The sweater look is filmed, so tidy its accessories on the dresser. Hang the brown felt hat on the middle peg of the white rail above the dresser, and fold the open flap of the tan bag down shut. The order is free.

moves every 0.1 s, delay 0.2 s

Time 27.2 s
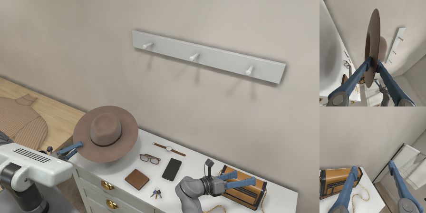C539 R592718399594514530532438428100e536748306 L399750479583474550493408462003e302696449

L562438493523507497500
L562438493523507497500
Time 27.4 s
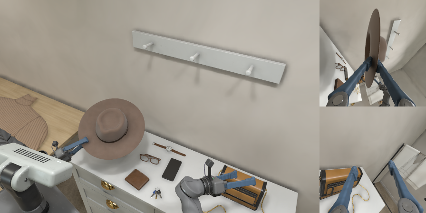C539 R592718399594514530532438428100e536748306 L409741478584468544491413452003e303696449

L562438495522507497500
L562440498521506498500
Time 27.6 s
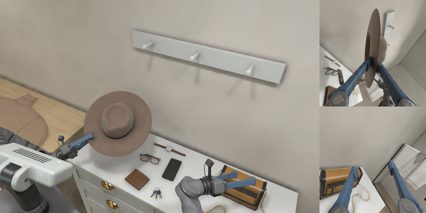C539 R592718399594514530532438428100e536748306 L419731477585462536488419442003e303697450

L563441502521506498500
L563443505520506498500
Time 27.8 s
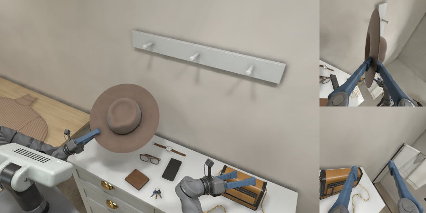C539 R592718399594514530532438428100e536748306 L428722476586457528485427433003e305700451

L564444508520506498500e534537523
L564444510519505497500e542536527
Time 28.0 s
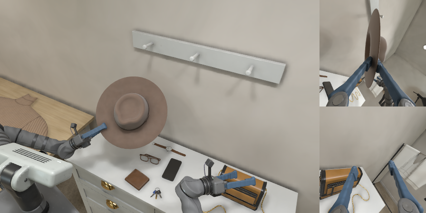C539 R592718399594514530532438428100e536748306 L438713476586454520482435426003e307704453

L565444511519505497500
L565445511519505498500
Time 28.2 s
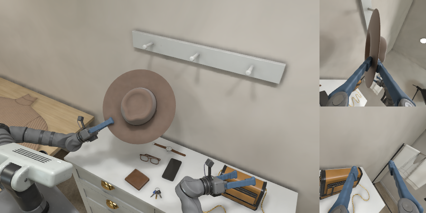C539 R592718399594514530532438428100e536748306 L448704477587451511479444420003e311710456

L566445511519505498500
L566445512519505498500
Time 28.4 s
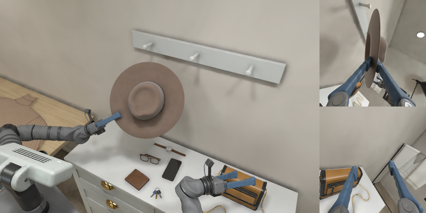C539 R592718399594514530532438428100e536748306 L458695479586449503475453415003e318715460

L566445512519505498500
L565447512518505498500
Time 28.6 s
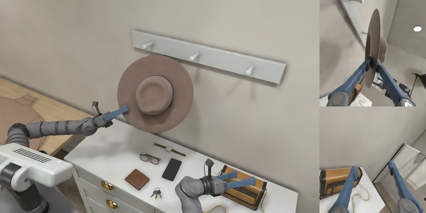C539 R592718399594514530532438428100e536748306 L468687480586449495472463411003e328718465

L561450510517505498500
L554456509515504499500
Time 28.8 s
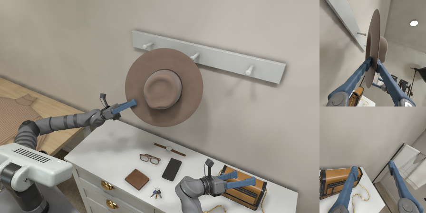C539 R592718399594514530532438428100e536748306 L478678482585448486469473409003e339718470

L542466507511503499500
L530476505508502500500
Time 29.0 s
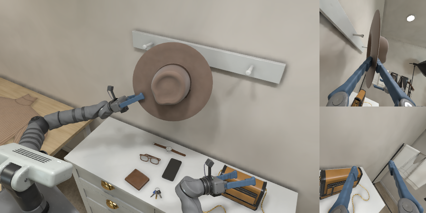C539 R592718399594514530532438428100e536748306 L487671483583449479466482408003e350714474

L518486503
hold
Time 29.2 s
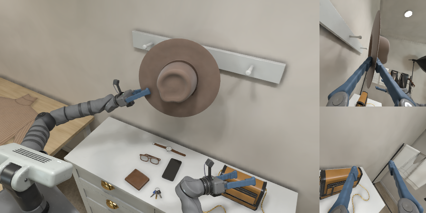C539 R592718399594514530532438428100e536748306 L494665484583450474464489407003e359710477

L504497501
hold
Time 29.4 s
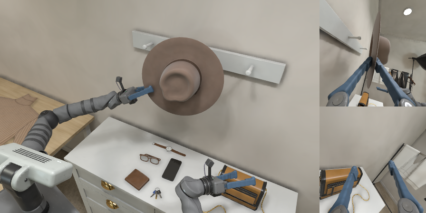C539 R592718399594514530532438428100e536748306 L496663485583451472464491407003e363707478

L501500500499500499500
L500500500
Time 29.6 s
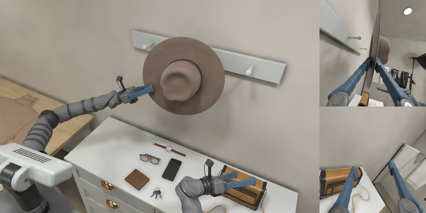C539 R592718399594514530532438428100e536748306 L497663485583452472464491407003e364707478

hold
L500500501
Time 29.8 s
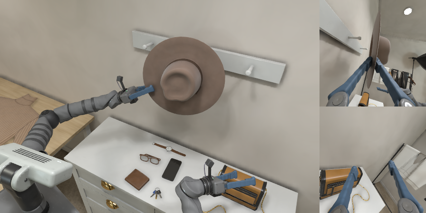C539 R592718399594514530532438428100e536748306 L497663485583451472464491407003e364707478

L503499505
L506499512
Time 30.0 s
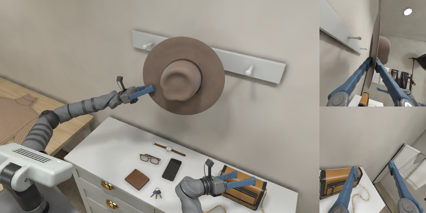C539 R592718399594514530532438428100e536748306 L497663485583451473464491407003e364707478

L512498525500500499500
L518498537
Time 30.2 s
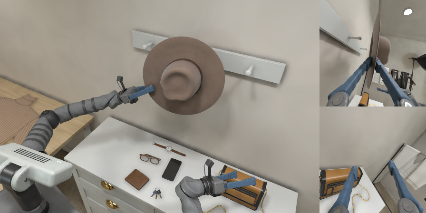C539 R592718399594514530532438428100e536748306 L497663486583451473464491407003e364707478

L521497542
L522498542
